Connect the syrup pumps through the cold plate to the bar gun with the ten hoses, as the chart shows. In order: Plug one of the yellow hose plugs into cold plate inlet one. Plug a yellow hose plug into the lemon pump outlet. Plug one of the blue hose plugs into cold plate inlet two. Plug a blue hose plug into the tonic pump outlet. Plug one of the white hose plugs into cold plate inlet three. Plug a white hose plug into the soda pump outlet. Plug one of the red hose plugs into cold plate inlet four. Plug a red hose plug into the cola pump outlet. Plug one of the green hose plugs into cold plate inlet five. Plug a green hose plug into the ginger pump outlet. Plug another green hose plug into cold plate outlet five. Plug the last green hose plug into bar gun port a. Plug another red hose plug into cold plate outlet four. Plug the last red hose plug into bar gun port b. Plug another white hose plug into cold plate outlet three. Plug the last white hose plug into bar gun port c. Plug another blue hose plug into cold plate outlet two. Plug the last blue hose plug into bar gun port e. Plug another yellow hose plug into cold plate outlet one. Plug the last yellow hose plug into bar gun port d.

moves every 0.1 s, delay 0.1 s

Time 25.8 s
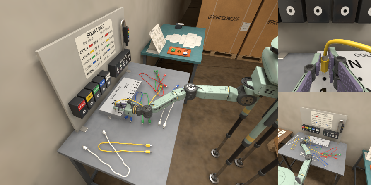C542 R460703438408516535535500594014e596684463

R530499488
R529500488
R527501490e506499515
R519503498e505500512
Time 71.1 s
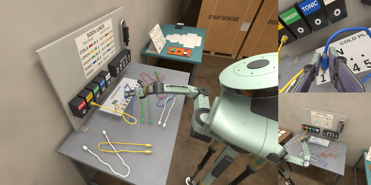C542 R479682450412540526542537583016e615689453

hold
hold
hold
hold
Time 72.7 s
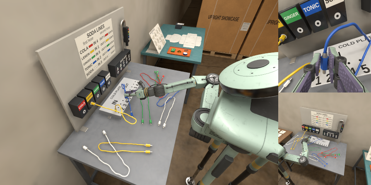C542 R479683450411537527540534585015e622654448

hold
hold
hold
hold
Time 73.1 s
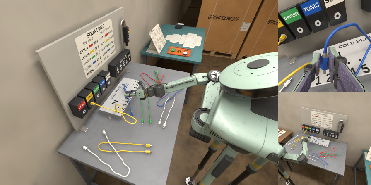C542 R479683450411538527540534585015e622647446

hold
hold
R500508502512498503500
R501516504523497506500
R501521504528498507500
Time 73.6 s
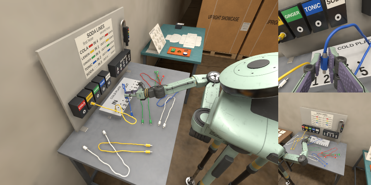C542 R479686451409530530537521590015e623658449

R499523502527499506500
R489533499517499504500
R478542496506500502500
R468532494
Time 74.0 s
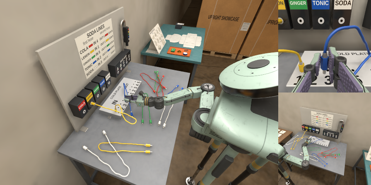C542 R476697451408516535535500594015e622678451

R464514493
R470503494
R481499497
R492498499
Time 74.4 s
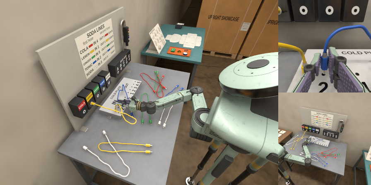C542 R463704449408516535536500593015e605688456

hold
hold
hold
hold
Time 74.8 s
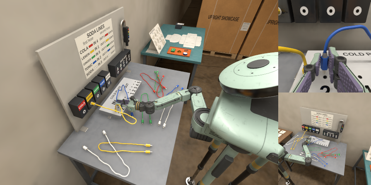C542 R462703449408516535536500593015e604688456

R501502501502500502500
R501505500504500505500
R502506500505500507500
R502505500504500506500
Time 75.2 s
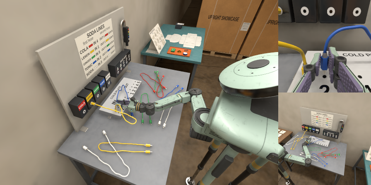C542 R462705449407510536536499593015e605692455

R501505500503500504500
R500506499
R500506499
R501505500
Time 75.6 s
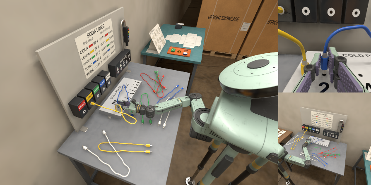C542 R463707449407504536536497593015e606701453

R500505500
R500508500
R499511501499500498500
R498514501498500496500e499497502
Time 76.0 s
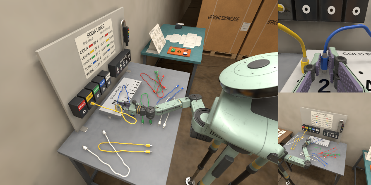C542 R463709449407505536536497593015e607704452

R498514501498500495500e497494503
R498517502497500494500e496493503
R496516502497500494500
R495514502498500496500
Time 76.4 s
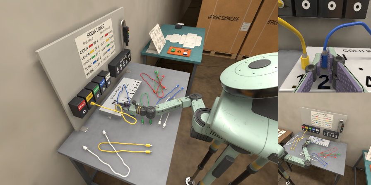C542 R464710448407508536535497593010e607701452

R496509502499500500500
R497504502500500503500
R497502502500500502500
hold
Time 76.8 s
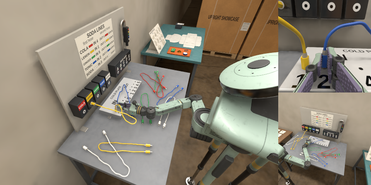C542 R464710448407505536535497593010e608705451

hold
hold
R497502501500500500515
hold
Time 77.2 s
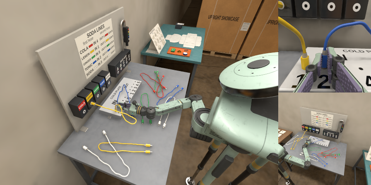C542 R464710448407505536535498593010e608704451

hold
R497502500500500500500
hold
hold
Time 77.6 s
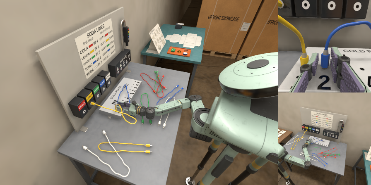C542 R463711449407505536536497593025e607705451

hold
R500498501498500498500
R499497501497500495500
R499496500496500494500
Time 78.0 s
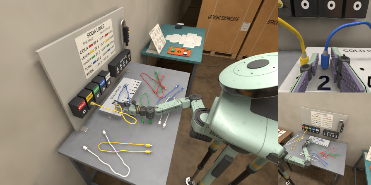C542 R463710449407509535535498594025e606701453

R499496500496500494500
R499498500497500496500
hold
R500500500
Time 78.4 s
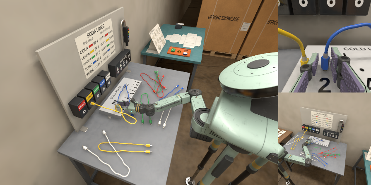C542 R462709449408515535535500594025e605693455

hold
R500500500500500500475
hold
R500500500
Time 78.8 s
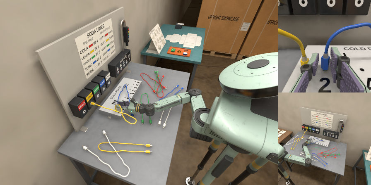C542 R462709449408515535536500593019e605693455

hold
hold
hold
hold
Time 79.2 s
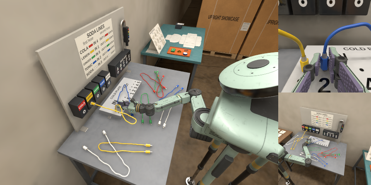C542 R462709449408515535536500593017e605693455

hold
hold
R500505500499500498500
R499510500499500497500
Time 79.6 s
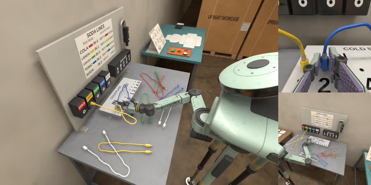C542 R462709449408515535536500593017e605693455

R499514500498500495500
R499517500497500494500
R499517500497500494500
R499512500498500496500
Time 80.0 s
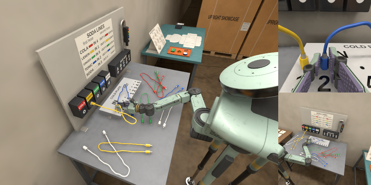C542 R462711449408519535536499593017e604691456

R500506500499500500500
R501501500500500503500
R501500500501500503500
R500499500
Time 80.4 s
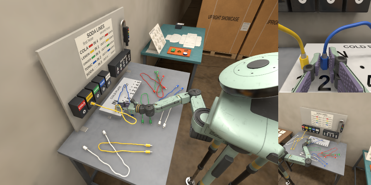C542 R462711449408516536536500593016e605694455

hold
R500499500
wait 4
R500498500
hold
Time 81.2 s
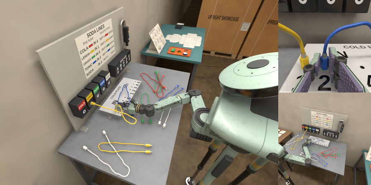C542 R462711449408516536536500593016e605694455

hold
R500498500500500500511
hold
R500499500
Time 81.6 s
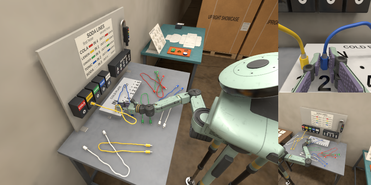C542 R462710449408516536536500593019e605694455

hold
hold
hold
R503500499
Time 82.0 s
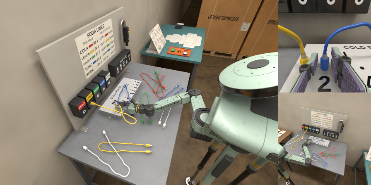C542 R462710449408516536536500593028e605694455

R508499497
R518497493499499497505
R529495489496498491500
R535494487493498484500e523438499
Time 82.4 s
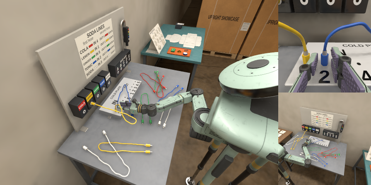C542 R470709446409522534535500594028e611686455

R534494487491497478500e519427495
R531495487490496475500e513424490
R529493488489497475500e508424485
R526489489489498477500e503425480
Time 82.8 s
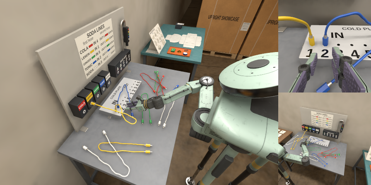C542 R482707442418550527532501595032e617664453

R523485490489498478500e500440480
R519481492486502479524e496469490
R513475494479511480500e487504507
R506469496474519481500e473513515
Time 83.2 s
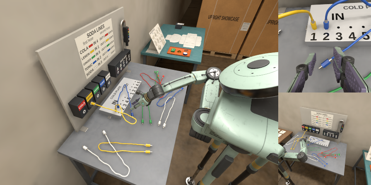C542 R492699438441579515539512591043e616643447

R501467498473523480500e460504514
R495472503476525479500e449500513
R486487510478528478500e439501512
R482506514481528477500e436509511
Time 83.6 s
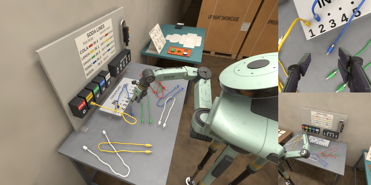C542 R491689439465594501568524569057e603644452

R484522513484529475500
R490531508488527477500
R495534505492522481500
R497532503495514487500e476508500
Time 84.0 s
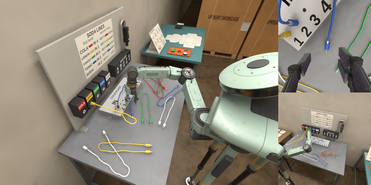C542 R485700444499599486596505528057e576649454

R499524501498506494500
R500514500
R500506500
hold
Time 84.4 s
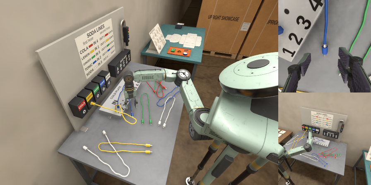C542 R485707444504599484597500523057e573651455

hold
hold
R500505499504500501476
R501510498508500502500
R501516497512500503500
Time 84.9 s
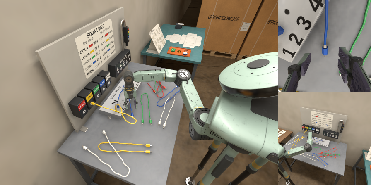C542 R485709444503599488597500523054e574650455

R501521497515499503500e505491498
R501523497514499503500e502493498
R500521498512499503500e501496499
R500517499
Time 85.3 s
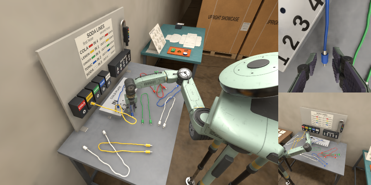C542 R486716443499600505597500524033e575648454

R500513500502500501500
R500509500
R500507500
hold
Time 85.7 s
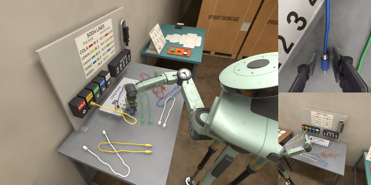C542 R486722443497599511597500524033e575649455

hold
hold
R500500500500500500467
hold
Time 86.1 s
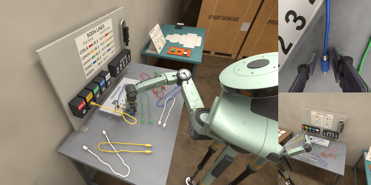C542 R485723443497599511597500524031e575650455

hold
hold
hold
hold
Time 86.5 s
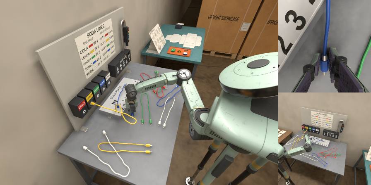C542 R485723443497599511597500524017e575650455

hold
hold
hold
hold
R500494500
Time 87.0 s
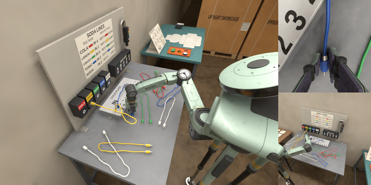C542 R485723443497599511597500524016e575650455

R500486500
R500474500500502500500
R499464500500505501500e501495498
R497461502499515502500e501494498
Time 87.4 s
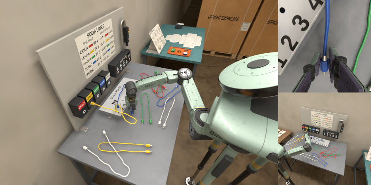C542 R485713443497599511598501521016e576647454

R496462502498524503500e500491497
R495462502498528504500e497495498
R494462502498529505500e496495498
R492463504498530505500e495488495
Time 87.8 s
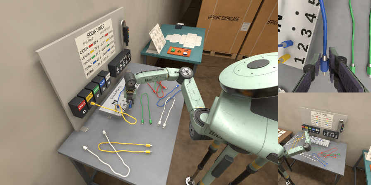C542 R484698443495599510599506489016e576645453

R491463504498530504500e494481492
R491462504498530504500e491489494
R491462504497529504500e490494496
R491464504497529504500
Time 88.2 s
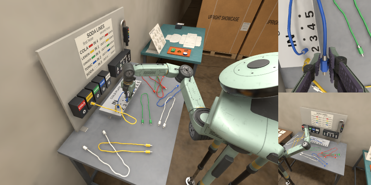C542 R480681445493599509582511443016e572640450

R491464504497529504500
R490464504497529504500
R488464506497530504500
R484467508497529504500e481492490
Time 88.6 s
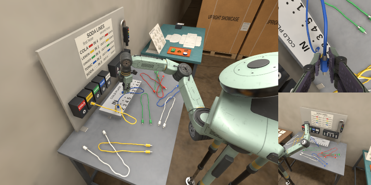C542 R476667447491599507554511417016e568635448

R480472510497529504500e476495490
R474483512497529504500e472496489
R469494514497529504500e470498488
R469507514496529504500e473503491
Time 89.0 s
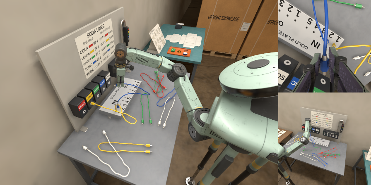C542 R467657451489599506514508401016e558632443

R471518513496529504500e478508495
R476527511497527504500e485512500
R479533509497524503500e489515502
R480536509498515502500
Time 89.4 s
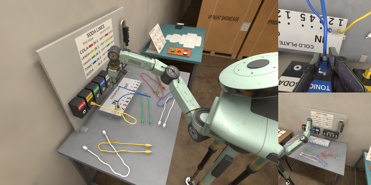C542 R455665456486599506473502404016e548635440

R480535508
R484528506
R491517504
R497507501
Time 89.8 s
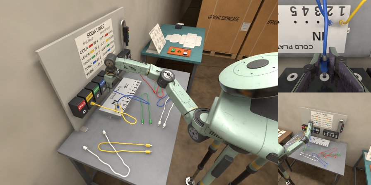C542 R448678459486599506464500407016e542643441

R499502500
hold
hold
hold
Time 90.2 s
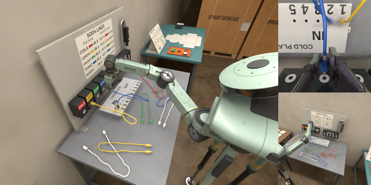C542 R448679459486599506465500407016e542643441

hold
hold
hold
hold
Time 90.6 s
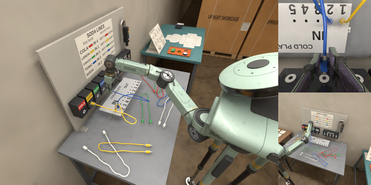C542 R448679459486599506465500406016e542643441

hold
hold
R497500502
R494501503
R493501503
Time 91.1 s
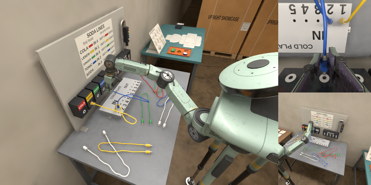C542 R447679460486599506465500406016e542643441

R493500502
R495500502
R496500502
R495500502
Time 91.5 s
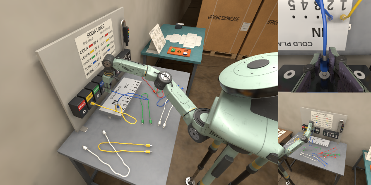C542 R444679461486599506465500406016e538644439

R493500503500500501500
R492501504501500502500
R491501504501500503500
R491501504502500503500
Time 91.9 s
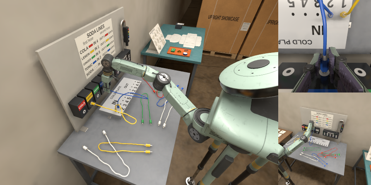C542 R442679461485599506465500406016e535644437

R489501505502500504500
R489501505
R494501503
R497500502500501501500
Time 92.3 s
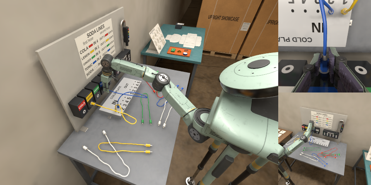C542 R441679462484599506466500406016e535645437

R500499501499501499500
R500499500
Re500497499
hold
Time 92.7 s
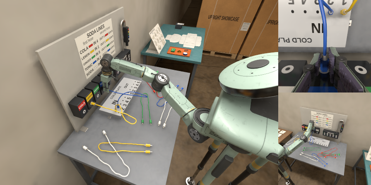C542 R441679462485599505465500406016e534644436

hold
hold
hold
hold
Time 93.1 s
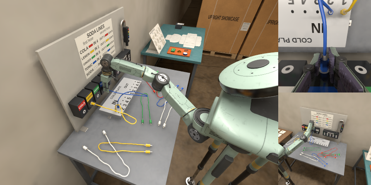C542 R441679462485599505465500406016e534644436

hold
R500500500500500500512
hold
hold
hold
